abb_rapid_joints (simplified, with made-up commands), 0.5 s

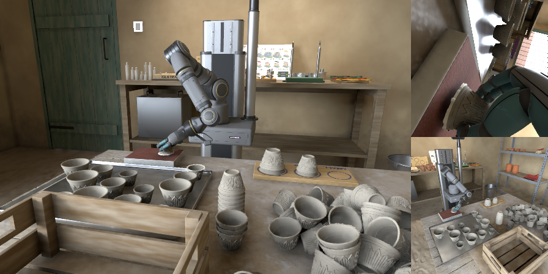R joints 43 50 52 128 76 -93 -92, 373 -136 61, -44 -68 -59, 85 -52 -3, 38, tips 13 12 104, 17 65 106, 3 62 105. Torso joints 243. Base. Camera 1384 247 379, -95 -21 -25, -22 98 0
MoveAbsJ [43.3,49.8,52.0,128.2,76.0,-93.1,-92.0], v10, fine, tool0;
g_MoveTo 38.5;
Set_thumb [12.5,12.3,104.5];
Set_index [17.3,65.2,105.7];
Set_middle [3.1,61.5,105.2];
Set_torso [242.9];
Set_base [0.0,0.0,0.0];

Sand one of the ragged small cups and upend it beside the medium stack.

MoveAbsJ [39.8,52.7,48.0,128.0,73.6,-95.4,-90.6], v40, fine, tool0;
g_MoveTo 23.6;
Set_thumb [13.5,26.5,102.3];
Set_index [17.0,55.0,104.3];
Set_middle [3.4,57.2,104.0];
